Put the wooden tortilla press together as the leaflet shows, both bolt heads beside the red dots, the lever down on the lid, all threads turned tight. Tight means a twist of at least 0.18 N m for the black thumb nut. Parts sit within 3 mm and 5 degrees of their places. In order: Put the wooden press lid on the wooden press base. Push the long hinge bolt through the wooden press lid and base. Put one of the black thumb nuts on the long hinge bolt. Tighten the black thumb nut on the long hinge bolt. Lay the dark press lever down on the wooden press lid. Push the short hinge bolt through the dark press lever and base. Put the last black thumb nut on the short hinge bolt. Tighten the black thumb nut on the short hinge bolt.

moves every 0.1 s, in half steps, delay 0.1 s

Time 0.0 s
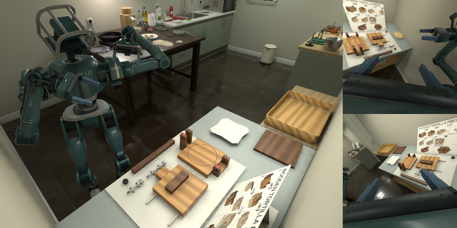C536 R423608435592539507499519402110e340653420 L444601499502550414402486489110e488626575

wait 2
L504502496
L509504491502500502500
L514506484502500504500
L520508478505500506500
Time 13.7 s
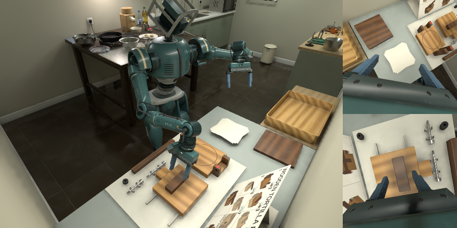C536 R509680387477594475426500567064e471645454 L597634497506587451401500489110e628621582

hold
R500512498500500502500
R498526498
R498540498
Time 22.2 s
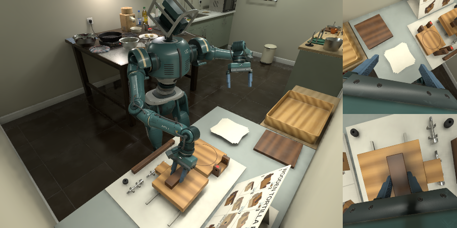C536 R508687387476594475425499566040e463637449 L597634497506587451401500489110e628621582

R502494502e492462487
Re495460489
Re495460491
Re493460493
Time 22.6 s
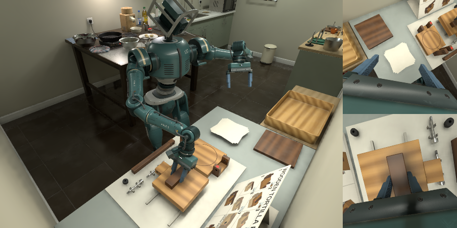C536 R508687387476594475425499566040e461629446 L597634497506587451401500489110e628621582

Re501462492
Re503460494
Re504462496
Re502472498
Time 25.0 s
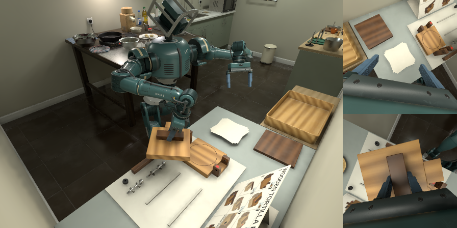C536 R500653419466594505511499599040e448597445 L597634497506587451401500489110e628621582

R510476537500538500500e502480504
R512478535500538500500e502488502
R514480533500536502500e504492502
R516482530500536502500e504492502
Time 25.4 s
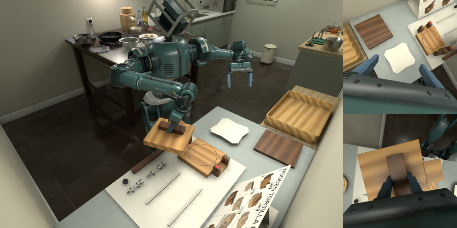C536 R502649427469594514539499592040e448592446 L597634497506587451401500489110e628621582

R520484530500538500500e502492502
R521486528498538500500e502494502
R521488526498536500500e504494502
R523492524500536500500e504496502
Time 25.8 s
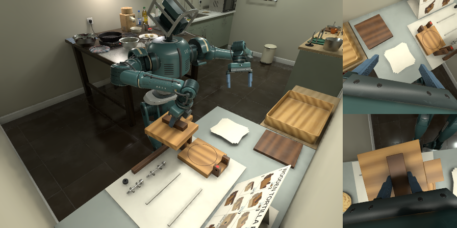C536 R505646433474594522563500577040e449591446 L597634497506587451401500489110e628621582

R525494521500538500500e506498499
R526496519500538500500e508500499
R526498517500534500500e508500499
R517498510500520502500e504498502
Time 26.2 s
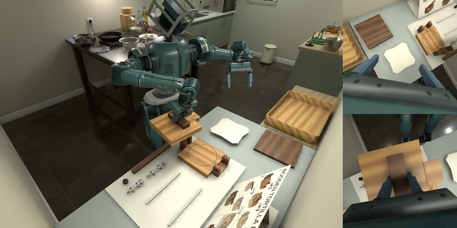C536 R511646438481594528582500557040e449591446 L597634497506587451401500489110e628621582

Re504496502
R500494500500500500500
hold
R502496502500502500500
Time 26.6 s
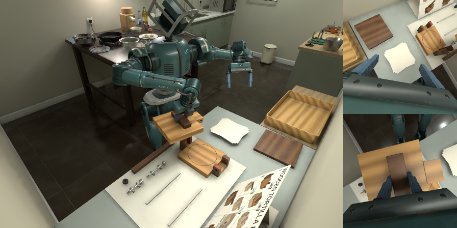C536 R513646439483594530587500549040e450591446 L597634497506587451401500489110e628621582

R513498505500516502500
R525502509500530502500
R531504511500536500500
R533506508500536500500
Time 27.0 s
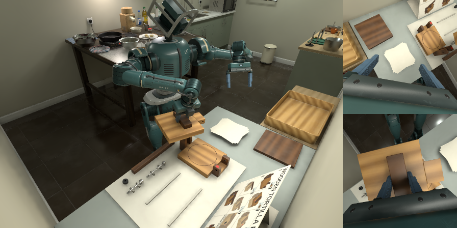C536 R515647440487594532592500538040e451591446 L597634497506587451401500489110e628621582

R533510506500538500500
R535512504500538502500e512498501
R534514500500536502500e514500500
R536514496500536500500e514504498
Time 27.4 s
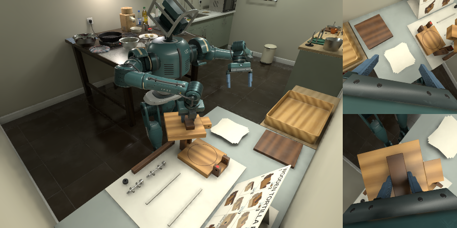C536 R522650441496594534599500511040e453592446 L597634497506587451401500489110e628621582

R536520494500538500500e512508499
R536522494500538500500e516508498
R537524492500538502500e520512498
R537524488500538500500e520510498
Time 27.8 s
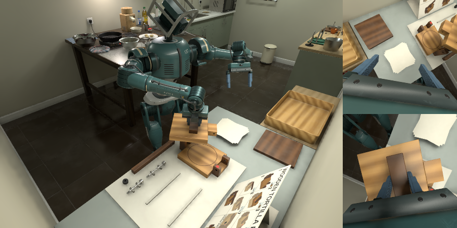C536 R530655440506594534598500482040e456594446 L597634497506587451401500489110e628621582

R536530484500536500500e522514498
R536534480500536500500e524518497
R539542475500538500500e528518499
R539548473500538500500e530524499
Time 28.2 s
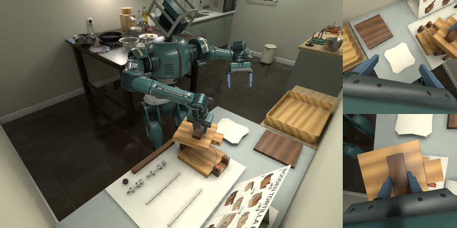C536 R539663437515594531590500456040e460597445 L597634497506587451401500489110e628621582

R535554474500532500500e532532498
R529552475500528500500e528528501
R520548482498518498500e518526500
R515546488493510493500e498518498
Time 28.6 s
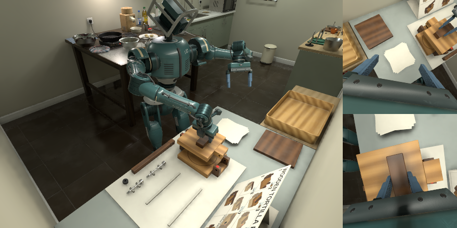C536 R546673432519594530574506433042e470604446 L597634497506587450401500489110e627621582

R503538492489502491500
R501530494
R499524494
hold
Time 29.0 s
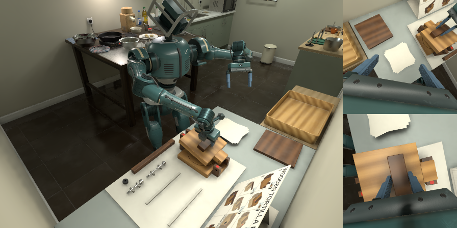C536 R548675431520593530573506432043e471605446 L597634497506587450401500489110e628621582

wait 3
R499518494
R499514494
R499506494
R499498494
